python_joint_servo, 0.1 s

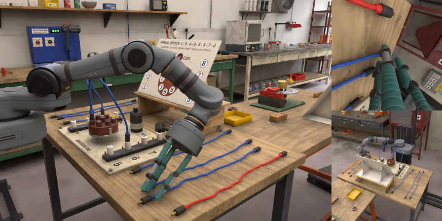R joints 42 1 67 64 -62 103 -33, 312 -437 34, -71 -1 -70, -34 -87 36, 36. Torso joints 733. Base. Camera -46 -970 446, 58 76 -29, 79 -61 -1
arm.servo_j([0.738, 0.018, 1.174, 1.120, -1.085, 1.796, -0.583])
arm.gripper.move(0.036)
torso.move(0.733)
base.move(0.000, 0.000, 0.000)

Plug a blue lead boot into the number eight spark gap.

arm.servo_j([0.742, 0.023, 1.171, 1.157, -1.070, 1.750, -0.551])
